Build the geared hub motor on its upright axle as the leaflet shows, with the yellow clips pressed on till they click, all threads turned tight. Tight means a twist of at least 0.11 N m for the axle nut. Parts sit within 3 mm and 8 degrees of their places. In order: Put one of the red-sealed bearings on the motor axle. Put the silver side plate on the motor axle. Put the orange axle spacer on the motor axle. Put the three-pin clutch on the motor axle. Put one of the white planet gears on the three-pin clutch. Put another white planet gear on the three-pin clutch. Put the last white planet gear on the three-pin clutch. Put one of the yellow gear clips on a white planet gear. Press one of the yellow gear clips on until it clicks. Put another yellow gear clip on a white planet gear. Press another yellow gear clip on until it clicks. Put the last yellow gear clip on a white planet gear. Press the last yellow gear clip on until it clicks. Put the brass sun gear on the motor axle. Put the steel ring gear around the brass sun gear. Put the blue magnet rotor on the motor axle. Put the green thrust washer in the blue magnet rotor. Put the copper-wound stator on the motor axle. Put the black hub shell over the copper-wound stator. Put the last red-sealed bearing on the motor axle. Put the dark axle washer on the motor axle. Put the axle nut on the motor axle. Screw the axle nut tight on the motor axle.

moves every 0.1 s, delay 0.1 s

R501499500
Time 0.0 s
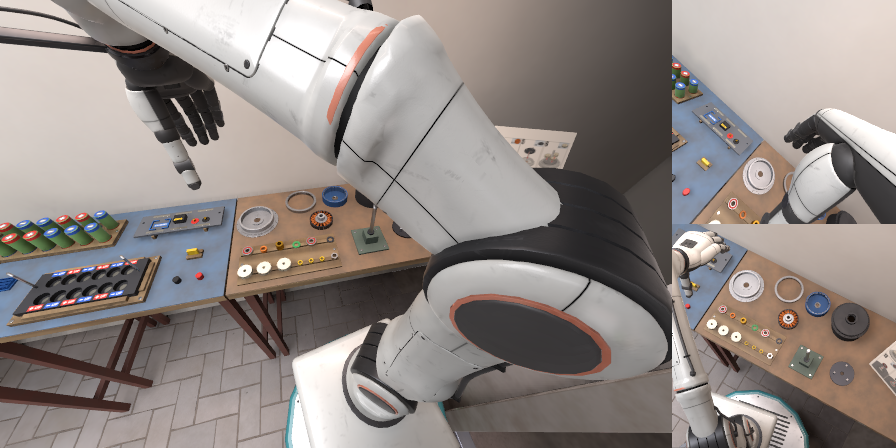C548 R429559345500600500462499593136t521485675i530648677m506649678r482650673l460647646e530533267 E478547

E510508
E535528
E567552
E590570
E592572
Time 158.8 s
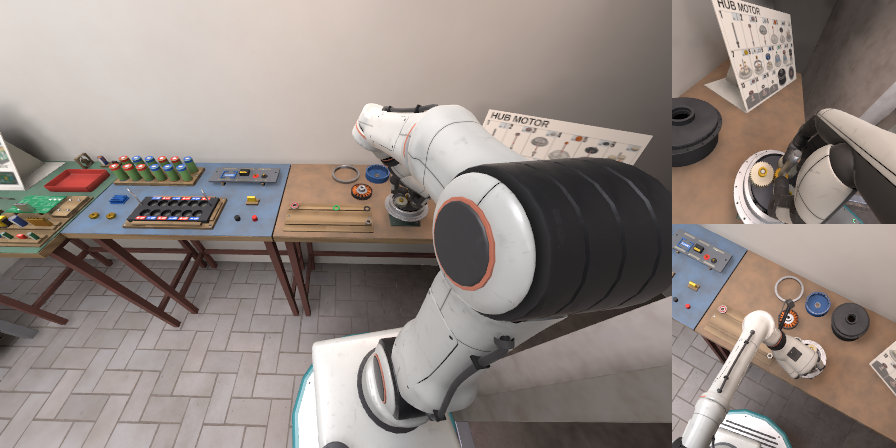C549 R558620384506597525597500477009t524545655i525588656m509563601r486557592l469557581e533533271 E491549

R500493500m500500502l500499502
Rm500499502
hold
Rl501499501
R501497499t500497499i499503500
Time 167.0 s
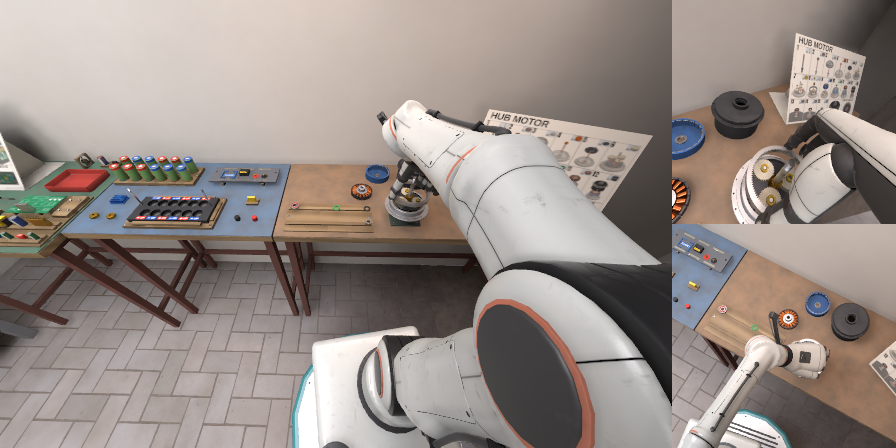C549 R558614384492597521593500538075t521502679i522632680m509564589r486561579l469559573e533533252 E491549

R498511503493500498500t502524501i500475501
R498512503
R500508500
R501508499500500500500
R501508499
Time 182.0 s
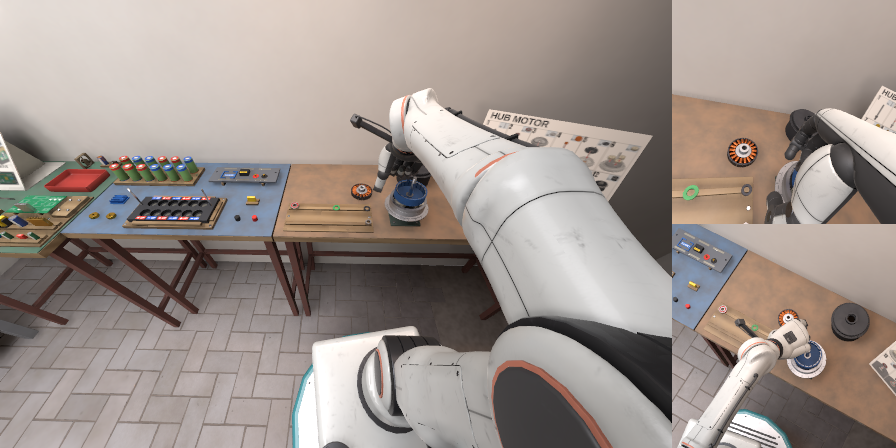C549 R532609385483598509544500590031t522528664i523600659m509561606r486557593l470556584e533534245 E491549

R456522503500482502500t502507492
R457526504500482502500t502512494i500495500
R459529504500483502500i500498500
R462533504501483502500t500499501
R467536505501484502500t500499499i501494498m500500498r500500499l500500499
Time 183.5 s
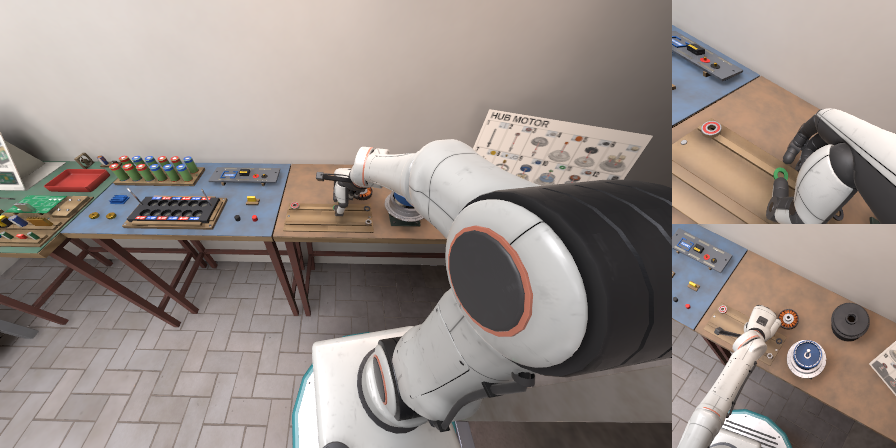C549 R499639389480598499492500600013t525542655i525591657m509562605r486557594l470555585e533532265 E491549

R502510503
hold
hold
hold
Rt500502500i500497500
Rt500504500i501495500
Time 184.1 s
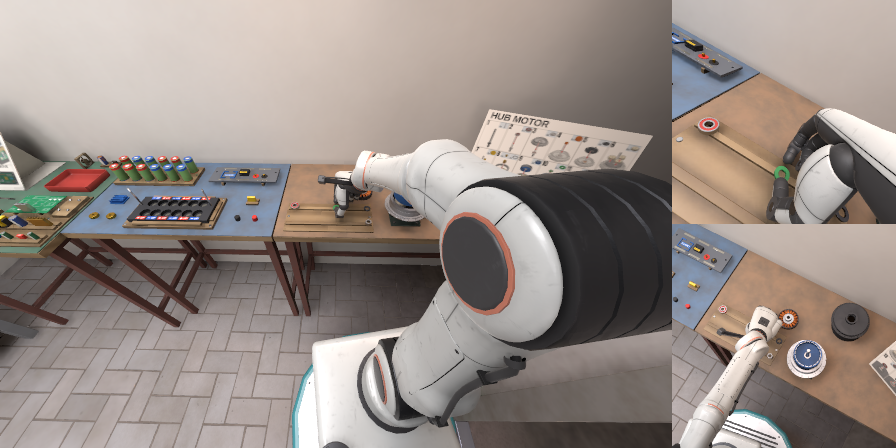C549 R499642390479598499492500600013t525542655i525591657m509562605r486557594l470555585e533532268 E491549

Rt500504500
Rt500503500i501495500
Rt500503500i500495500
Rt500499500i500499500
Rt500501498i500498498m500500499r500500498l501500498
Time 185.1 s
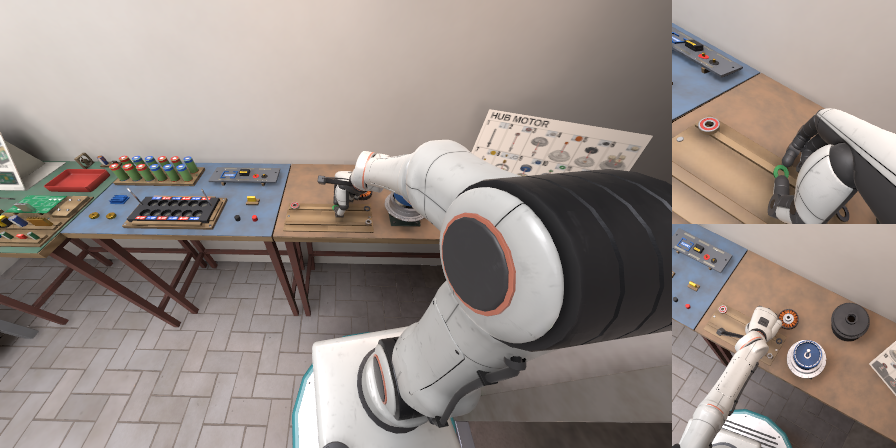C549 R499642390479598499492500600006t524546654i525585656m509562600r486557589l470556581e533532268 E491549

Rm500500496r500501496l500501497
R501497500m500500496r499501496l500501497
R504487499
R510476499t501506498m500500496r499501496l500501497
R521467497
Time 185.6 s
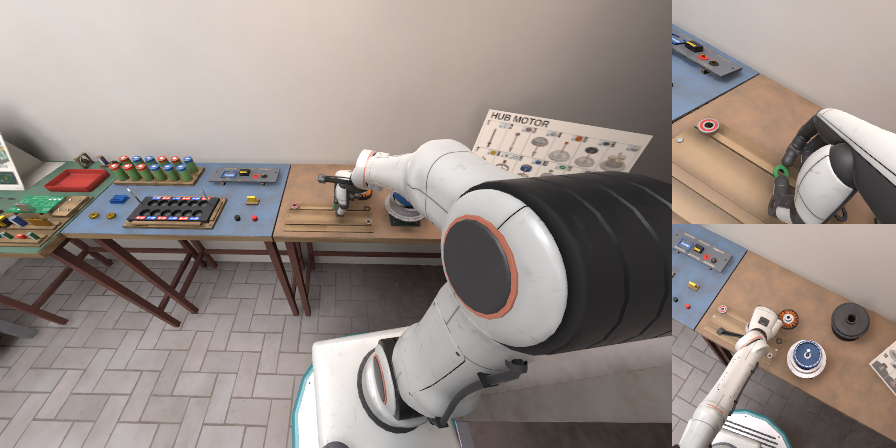C549 R499640390479598499492500600006t524546654i525584657m509562593r486558583l470558575e533532266 E491549

R530464496m500501497r500502498l500501498
R536463496
R537467496m500502499r500502499l500501499
R540467496
R541469495
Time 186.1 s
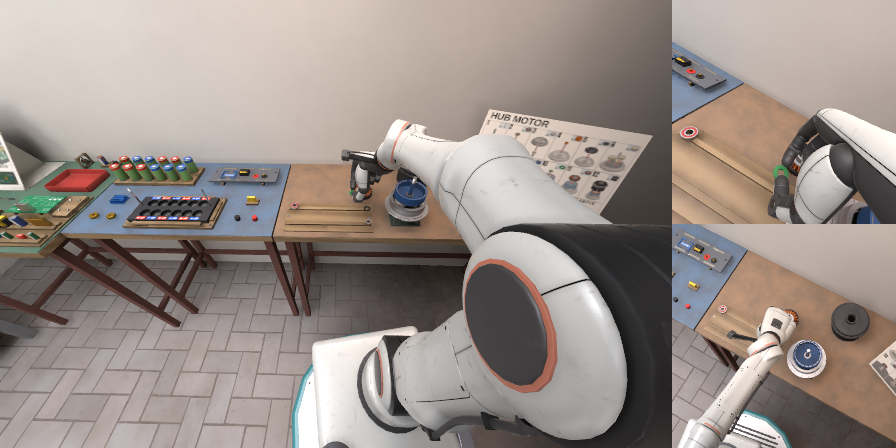C549 R515622388479598499493499600007t525546655i525584657m509563589r486560580l469559573e533533257 E491549

R541470495
R543471495
R543474496
R544475496
R545478495
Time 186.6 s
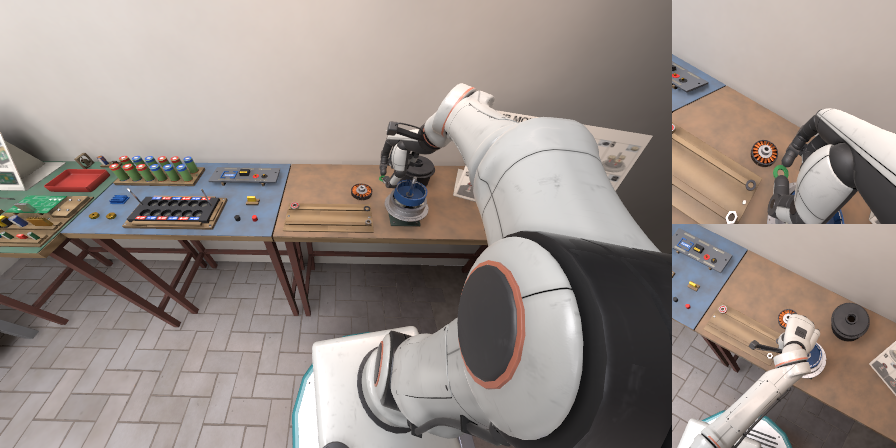C549 R538606386479598499493499600007t525546655i525584657m509564589r486560580l469560572e531533255 E491549

R543483495
R534494496
R522505498
R510507499
hold
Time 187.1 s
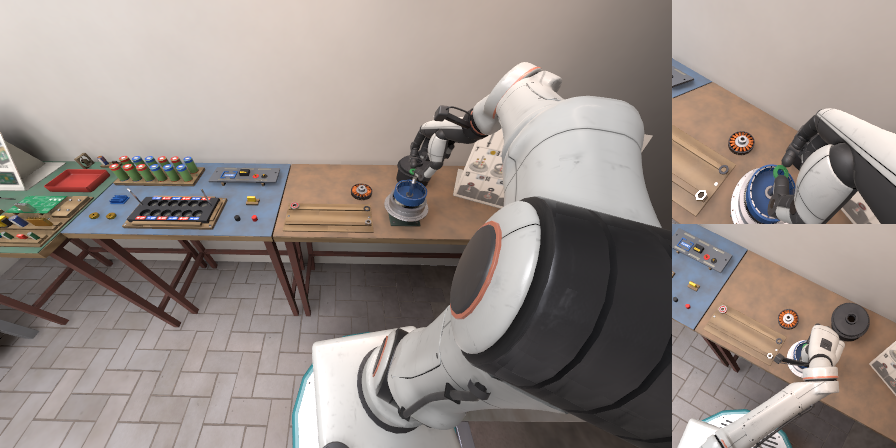C549 R557600384479598499493500600007t525546655i525584657m509564589r486560580l469560572e532532260 E491549

hold
hold
R501506500
R502510501
R501511501
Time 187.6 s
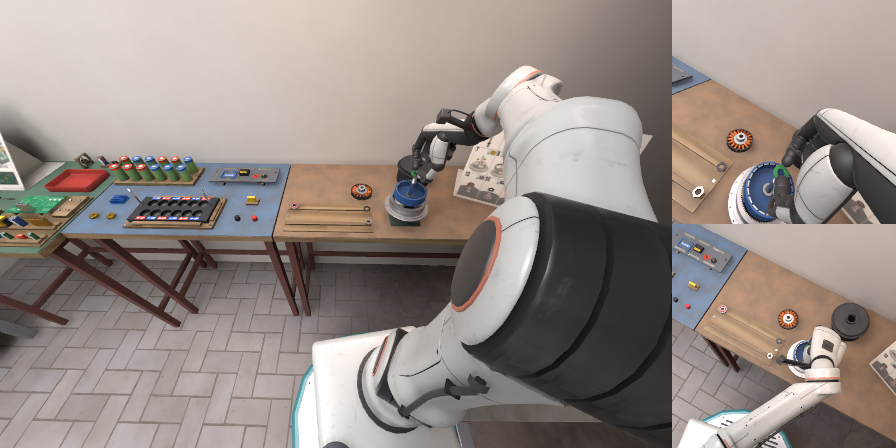C549 R558601384479598499492500600007t525546655i525584657m509564589r486560580l469560572e532532260 E491549

R501509500
R500511499
R500515499
R500522499
R500525500
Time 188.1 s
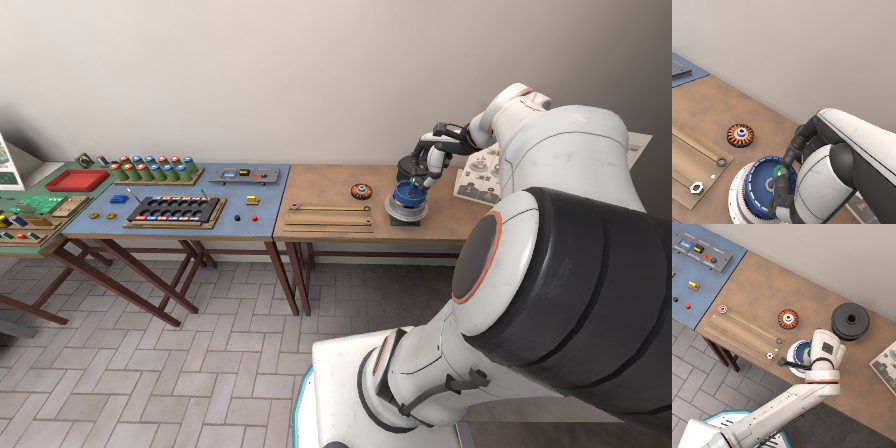C549 R558608384479598498492500600007t525546655i525584657m509564589r486560580l469560572e533532262 E491549

R500521500
R500512499
R500506499
hold
hold
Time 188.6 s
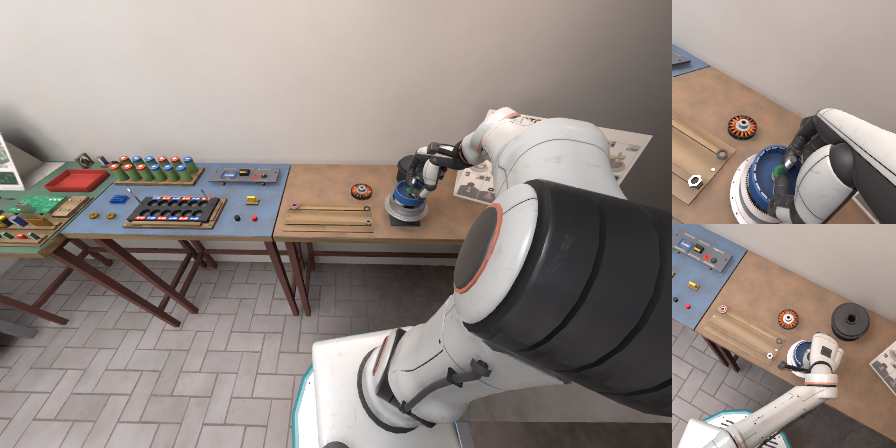C549 R558617384479598498492500600007t525546655i525584657m509564589r486560580l469560572e533532263 E491549

Rt500505498i501495498
Rt500502499i500498499
Rt500499500i500501500
Rt500498500i500502500
Rt500497500i500503500
Rt500497500i499504500
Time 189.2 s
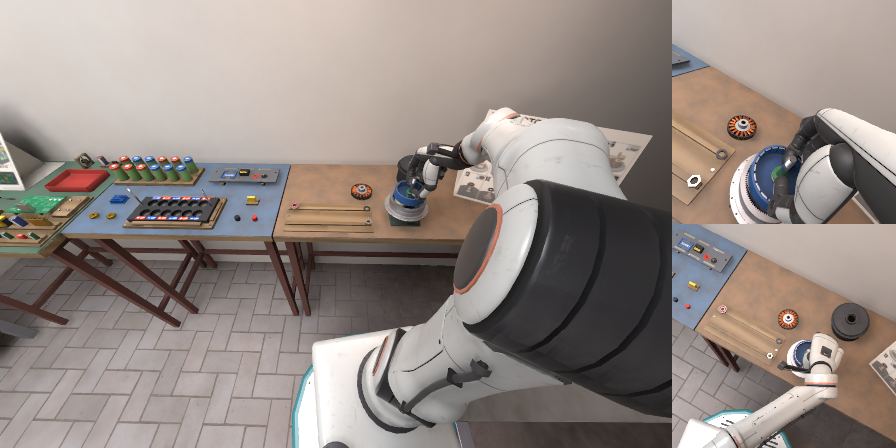C549 R558617384479598499492500600008t525545655i525585656m509564589r486560580l469560572e533532263 E491549

Rt500496500i499504500
hold
Ri500502501
R500496499t500498501i500502501
R500493499t500498501
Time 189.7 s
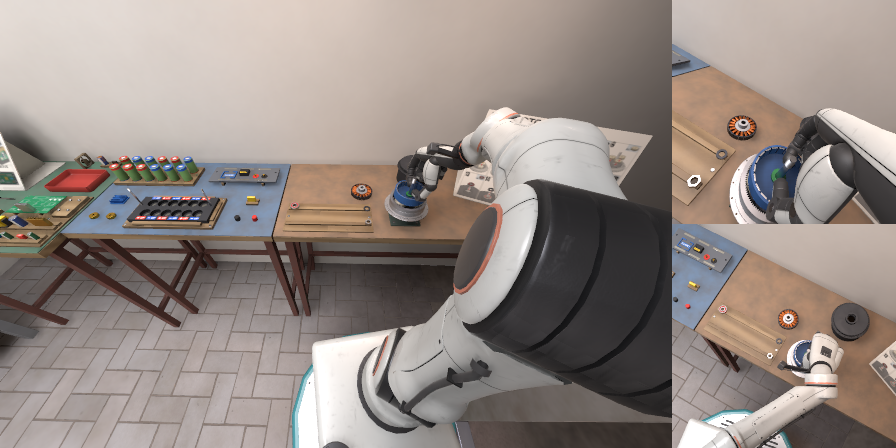C549 R558617384479598498492500600014t525541654i525589657m509564589r486560580l469560572e533532263 E491549

R500494500t500501500m500499504r500499502l500499502
Rt500503500m500498509r500498506l501497507
Rm500497511r500499505l501498505
Rt500502500m500499510r500498509l501498507
R500497500t499498500i499503500m500500506l501499506
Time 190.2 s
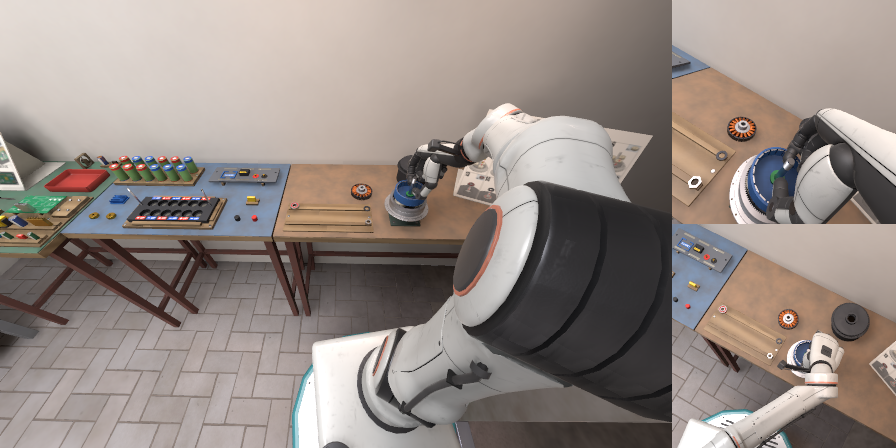C549 R558616384479598498492500600012t525543655i525590657m509561600r486559586l469557578e533532263 E491549

R504489500500499500500m500501504r500499506l501498504
R509479501500498500500i500502499r500500503l501500502
R511472505500497500500t500499500i500501499l500500501
R509469511500496500500l500500501
R495477517500495500500
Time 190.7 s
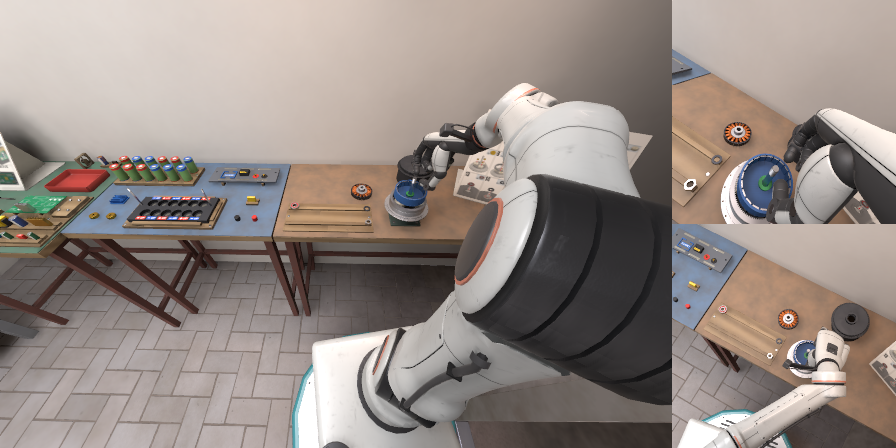C549 R562606386480598498489500599016t524540655i524593656m509562605r486557593l470556584e534532264 E491549

R479488523500495500500
R465503525500495500500
R459514525500494500500
R457522524501493501500
R458527522501493501500
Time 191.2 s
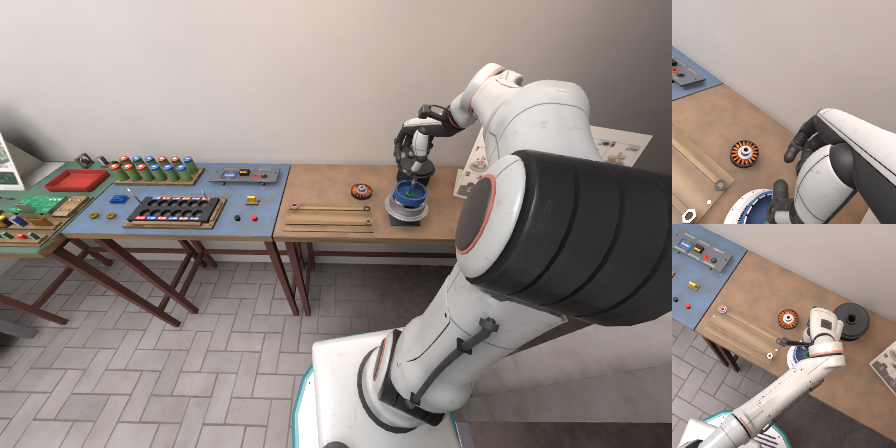C549 R547605398480598495478501598017t524540655i524594656m509562605r486557593l469555584e537533272 E491549

R460531520501493501500
R462534519501494500500
R466538518501494500500
R471541516501494501500
R481539512501496501500
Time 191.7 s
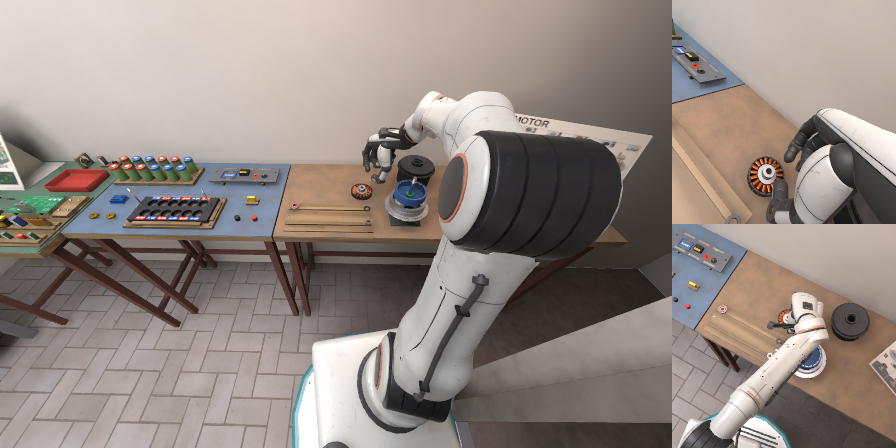C549 R527623409481598492466501594017t524540655i524594656m509562605r486557593l469555584e538535285 E491549

R490532507501497501500
R496517503
R499506500
hold
R501499499501500500500
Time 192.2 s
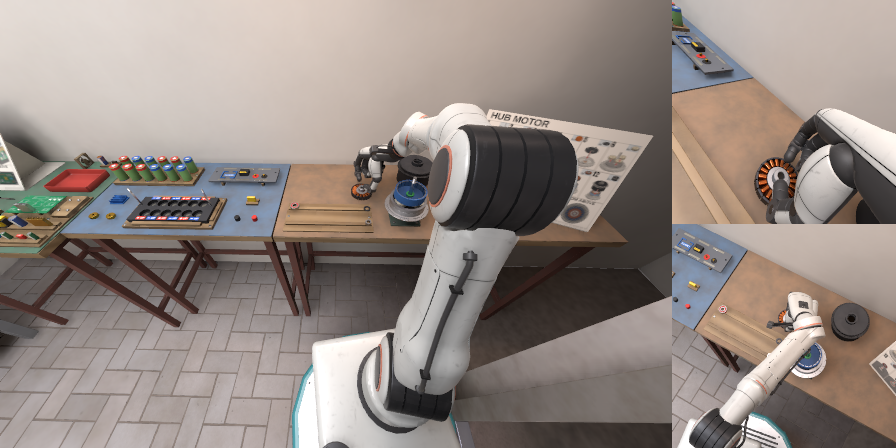C549 R523635412481598491462501592017t524540655i524594656m509562605r486557593l469555584e538538293 E491549

hold
hold
R500505501
R500511503
R500513502
R500511500
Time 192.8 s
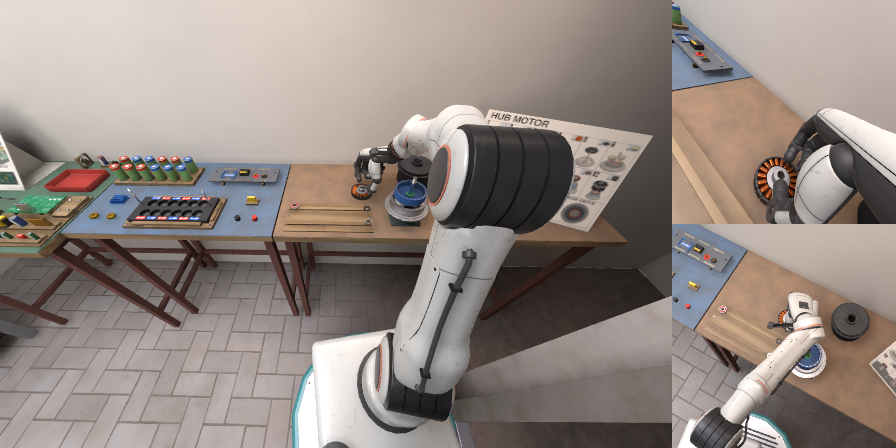C549 R523637413481598492462500592017t524540655i524594656m509562605r486557593l469555584e538538294 E491549

R500509499
R500508499
R500504499
hold
Ri500500501
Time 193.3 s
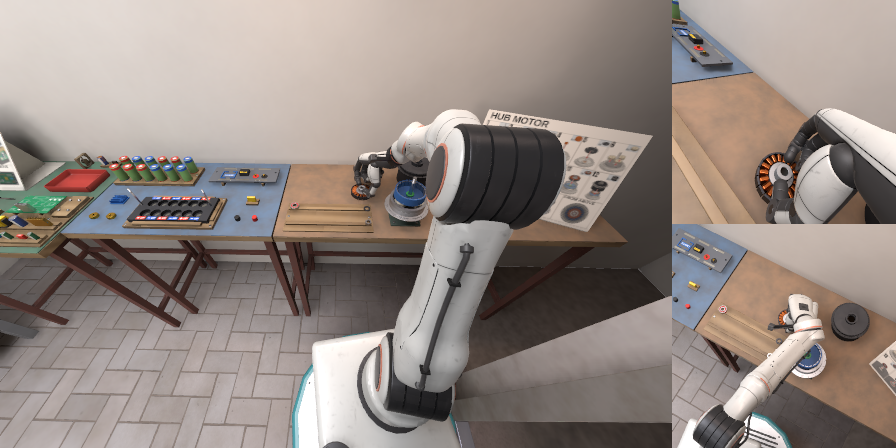C549 R523641414481598492462500592016t524540654i524593656m509562605r486557593l469555584e539539296 E491549

hold
Rt500502501i500498501
R500504498t500504501i500496501
Ri500496501
R500505499t500498501i501496501
R500505499500500500500i501496500
Ri500496500
Rt499498501i500496501
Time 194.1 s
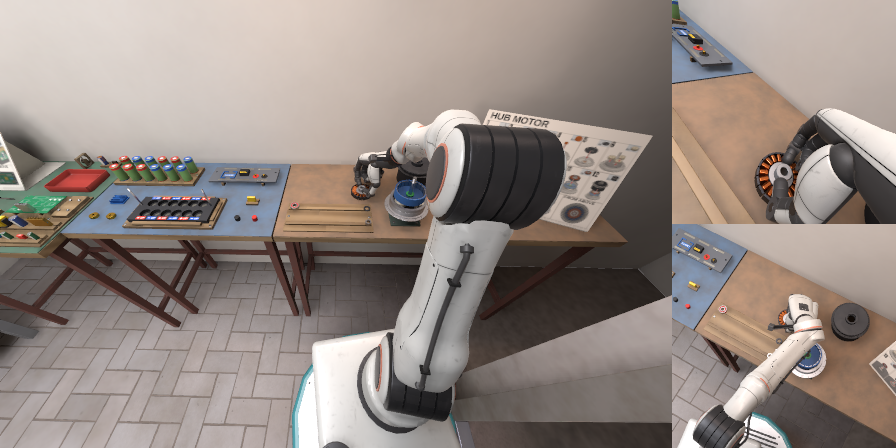C549 R523641414481598493462500593011t525542654i526587656m509562605r486557593l469555584e539539296 E491549

Ri500496501
Rt500504500i500498499
Rt501513496i502491495m500500496r500501497l501501497
R500504498t502520493i503485492r500500496l501501496
Rt502520493i503483491m500500495r500500496
R500498499t501521493i503481491m500500495r500500496l501501496
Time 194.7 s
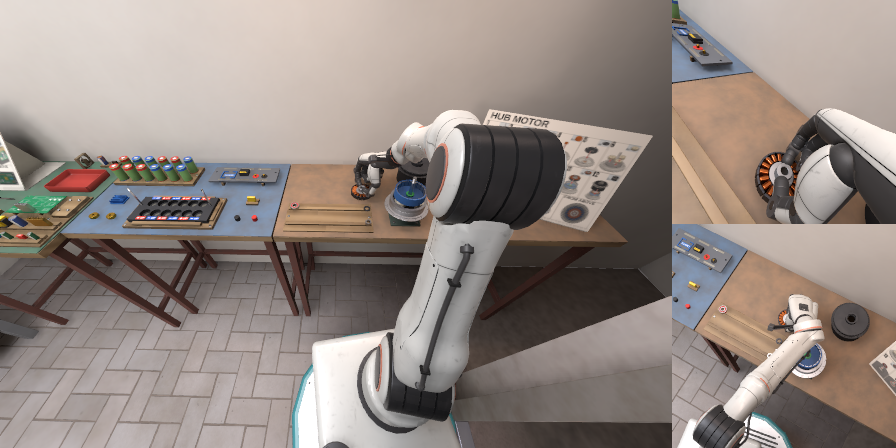C549 R523641414481598493462500593008t525544653i526584655m509562601r486557590l470556581e539539296 E491549

R500492499t502521492r500500496
R500482499i504480489m500500496r500501496l501501497
R501470499t502518492i504482490m500500496r499501496l500501497
R505460495t502520491i504480488m500500496r499501496l500501497
R510455491m500500496r499501496l500501497
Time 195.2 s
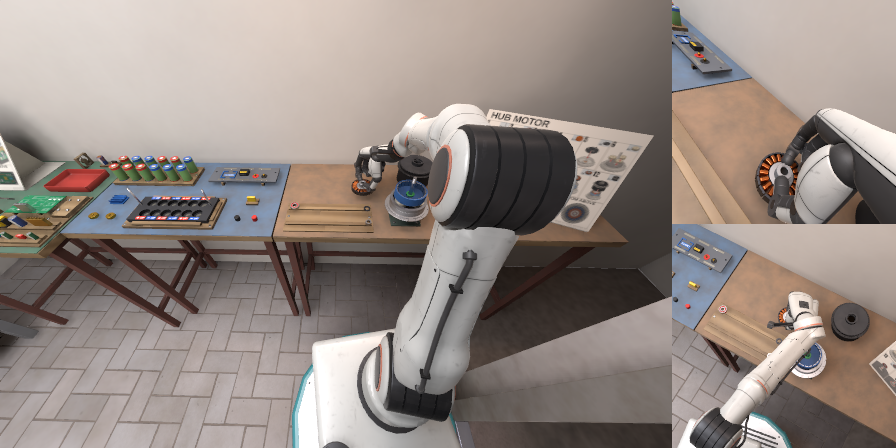C549 R523633413481598492462500592007t524546654i526585657m509562594r486558584l470558576e538538293 E491549

R516453487m500501496r500501497l500501497
R521455483r500502498l500501498
R525458479
R527460477m500501499r499502499
R528463475
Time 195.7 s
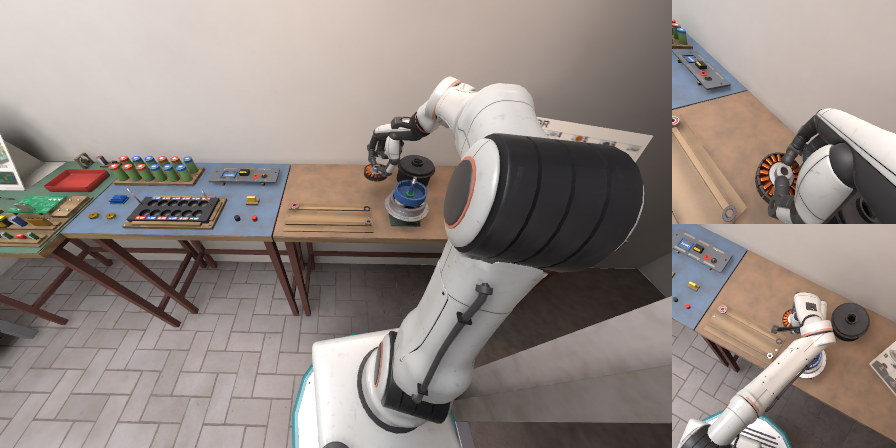C549 R533611404481598493462499593007t524546654i525585657m509563590r486560580l469560573e538534282 E491549

R531465473
R533467472
R533472471
R530480473
R527488477
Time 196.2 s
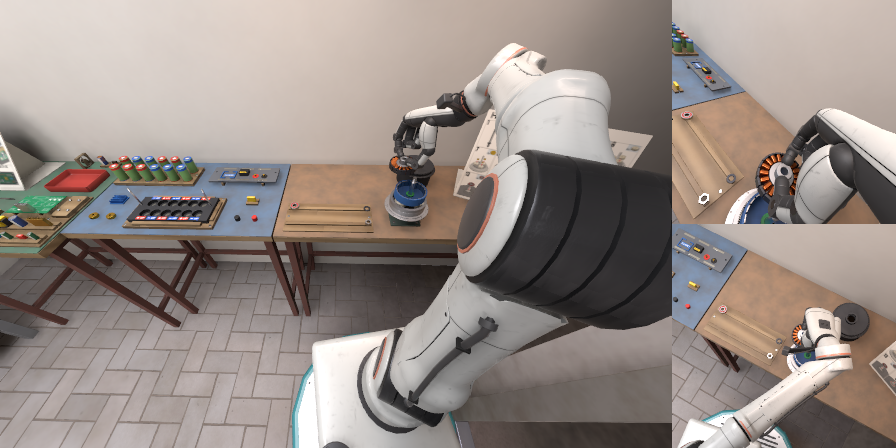C549 R550595390481598494462499593008t524546654i525585657m509564589r485561580l469560572e537533272 E491549

R519498484
R511506491
R504506496
R501501498
hold
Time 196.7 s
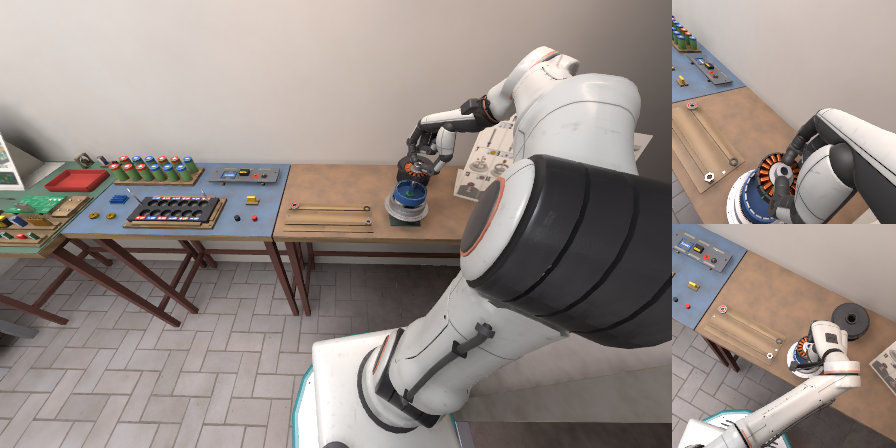C549 R557596384481598493462500593008t524546654i525585657m509564589r485561580l469560572e537533270 E491549

hold
hold
R500503499500500501500
R501508498501500503500
R501509498
R501508498
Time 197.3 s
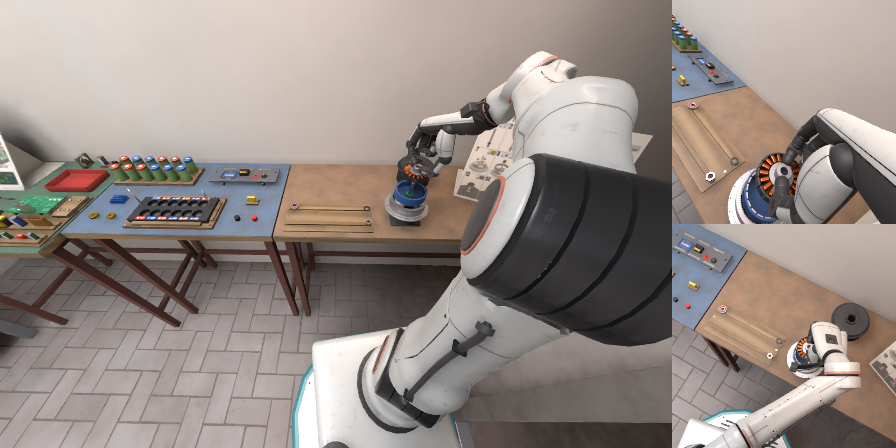C549 R557598384479598493462499592008t524546654i525585657m509564589r485561580l469560572e537533270 E491549

R500512499
R500518499
R500524499
R500525499
R500521499
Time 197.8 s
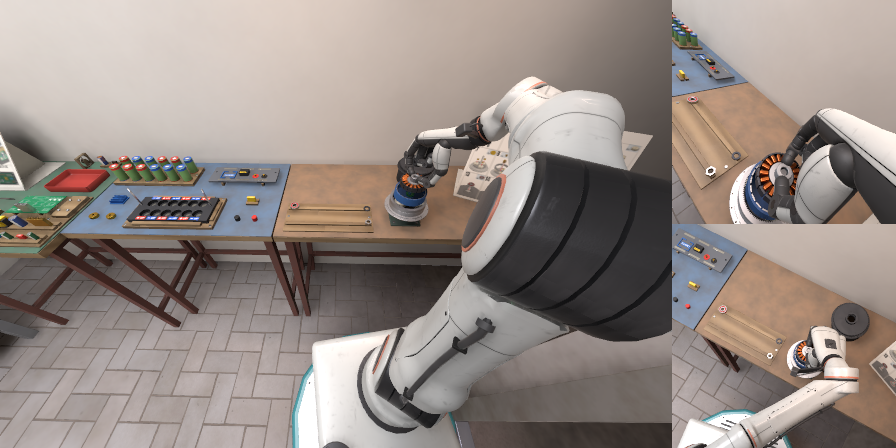C549 R558608384478597493462498592008t524546654i525585657m509564589r485561580l469560572e538533271 E491549

R500513499
R500504499
hold
Rt504519491r500501499
hold
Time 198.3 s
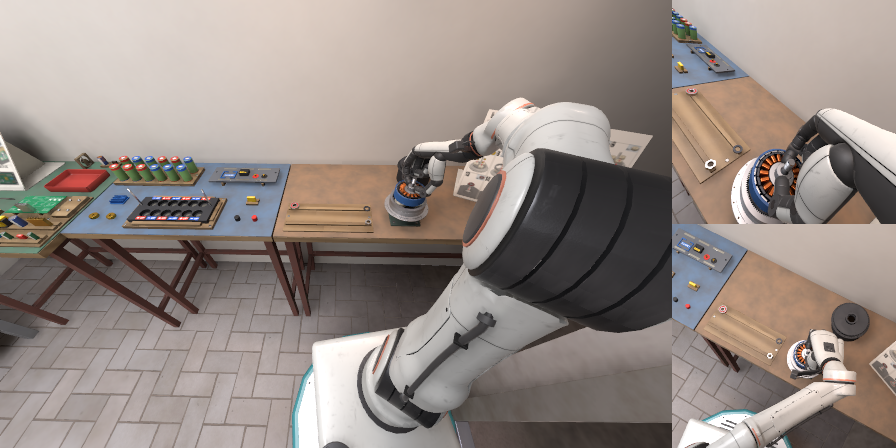C549 R558615384478597493462498592008t524546654i525585657m509564589r485561580l469560572e538533272 E491549

R500500499t503515493i503484491
Rt500505498i501494497r500499500
Rt499500500i500501500
Rt499499500
Rt500498500i500502500
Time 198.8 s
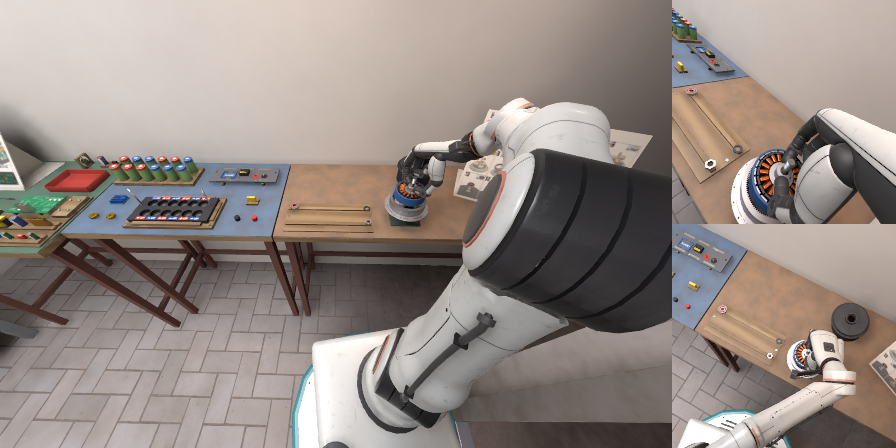C549 R558615384478597493462498592009t524545654i525586657m509564589r486560580l469560572e538533272 E491549

Rt500497500i500502500
Rt500497500i500503500
Rt500497500
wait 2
R500498500i499501500
R500491500
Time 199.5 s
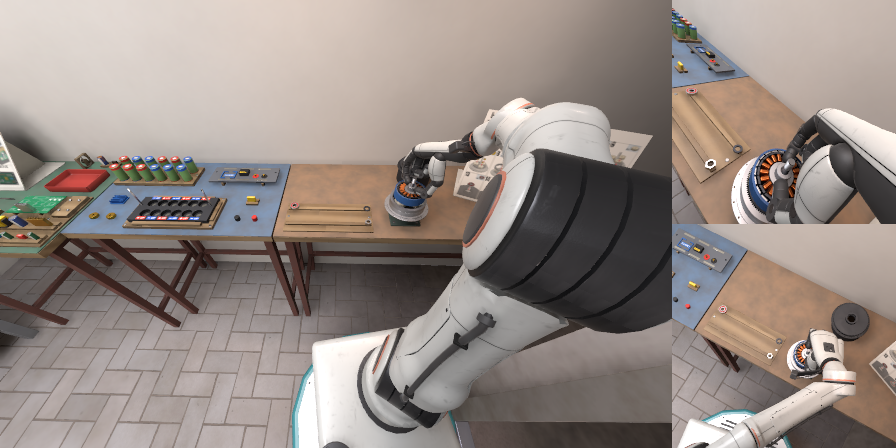C549 R558615384479597493462498592015t524540654i525589657m509564589r486560580l469560572e538533272 E491549

R500484500t500501500i500501500m500499504r500499502l500499502
R499487499t500503500m500498509r501496505l501496504
Rm500497511r501498508l500498506
R500499500m499499510l501497506
Rm499500507r499500504l501499507
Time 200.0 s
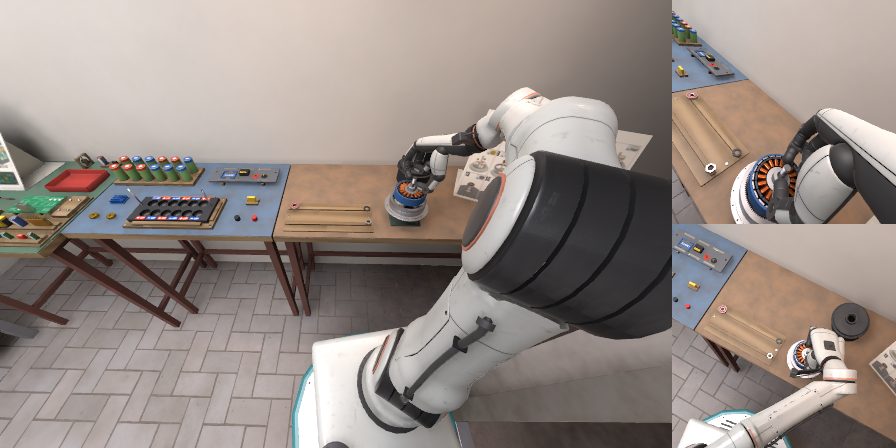C549 R557610384479597493462498593013t524542654i525591657m509561598r487557585l469556577e538533271 E491549

R501498500t500497500i499503499r499500503l501499505
R504491501t499491500i498508499m500501502r499500503
R508483505500499499500t499490501i498510500r500500503l500500502
R514480516501498497500t499493500i499507500r500500503
R519481527501498496500
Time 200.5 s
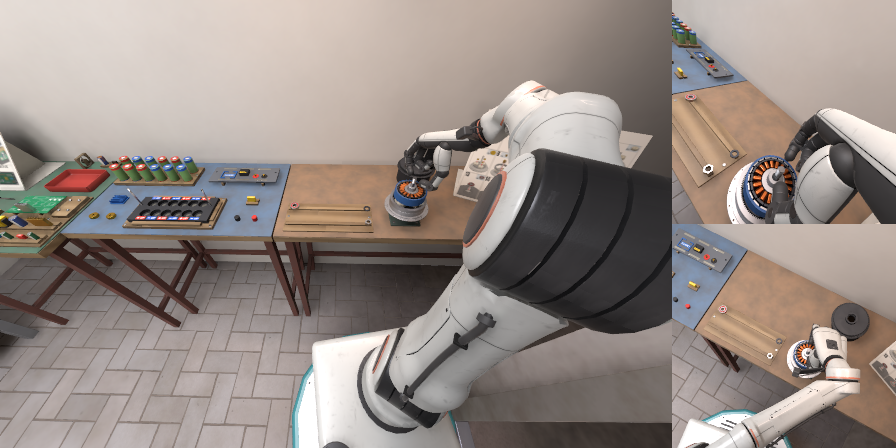C549 R559607385479598493462498592024t524535655i524598656m509562605r486557591l469555584e539533272 E491549

R521488537501498495500t500499500
R520496542502498495500l501500500
R516505545503498495500
R514510545503498495500
R511515545503498495500
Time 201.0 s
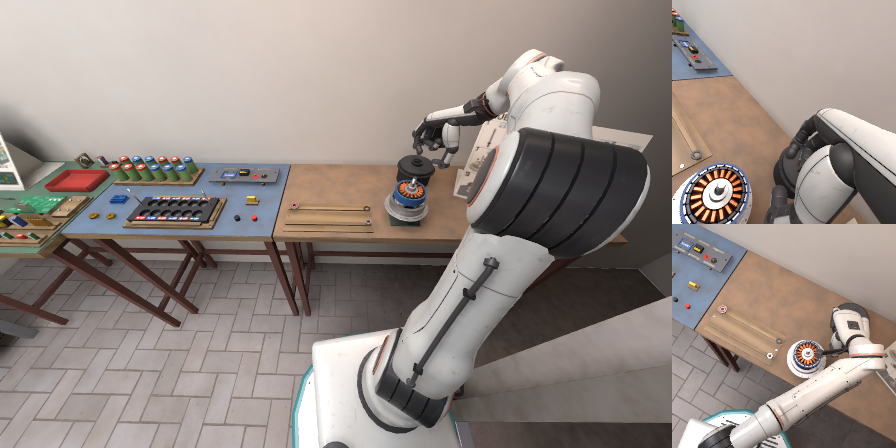C549 R570602405488599494458500591029t523532655i523601656m509562605r486557593l470555585e548538290 E491549

R510519544504498494500
R508525542504498494500
R507527538504498495500
R505528530503498496500
R503523518503499497500
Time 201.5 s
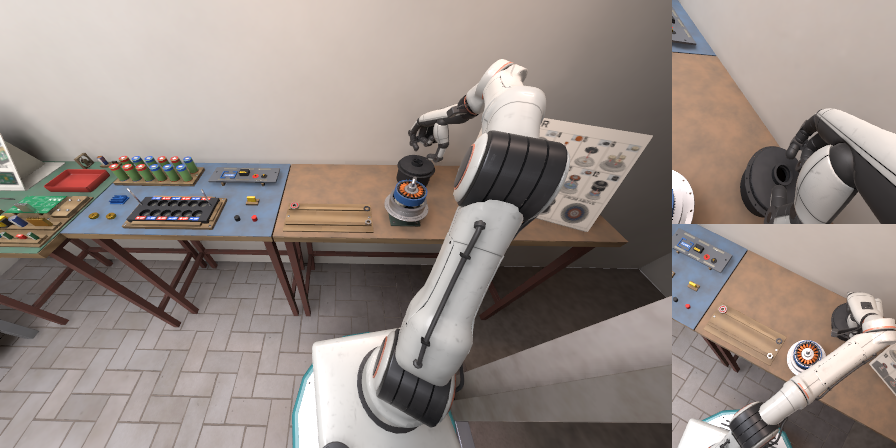C549 R576614429497600497453501589029t523532655i523601656m509562605r486557593l470555585e555548309 E491549

R501513507
R500504501502500499500
hold
R499499499
hold
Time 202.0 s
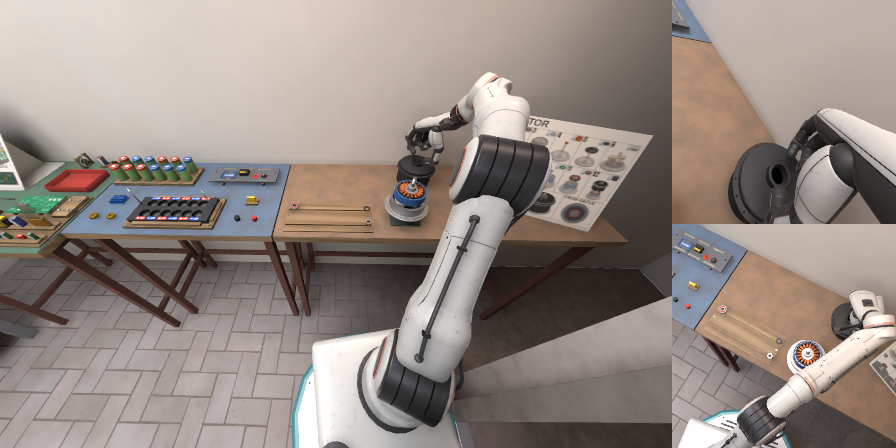C549 R577620434500600500452500588029t523532655i523601656m509562605r486557593l470555585e556551313 E491549

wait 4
R499498498
hold
hold
hold
R500504502
R501510504
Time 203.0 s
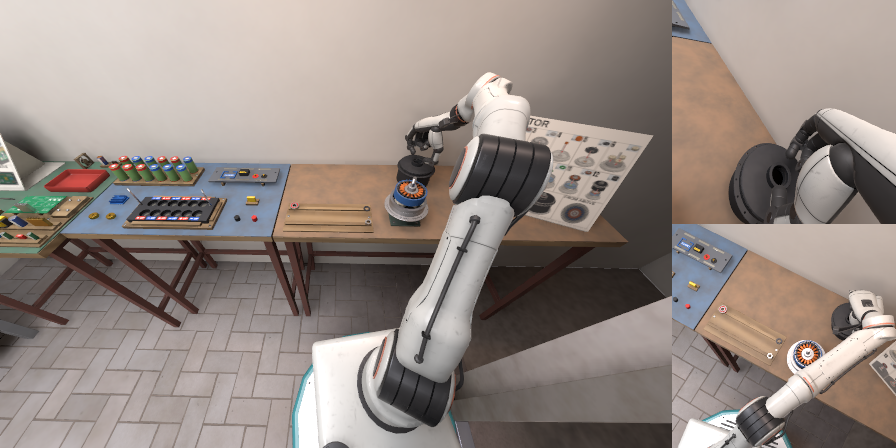C549 R576620434500600500452500588029t523532655i523601656m509562605r486557593l470555585e556551312 E491549

R501513503
R500511500
R500508498
R500507499
R499504499
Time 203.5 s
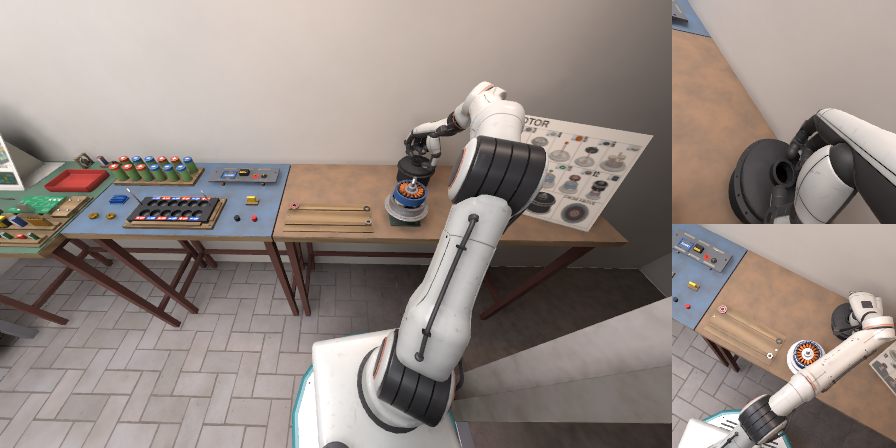C549 R577626435500600500452500588029t523532655i523601656m509562605r486557593l470555585e556552314 E491549

hold
hold
R500504498t501508500i500496501
R500506498
Rt500501500
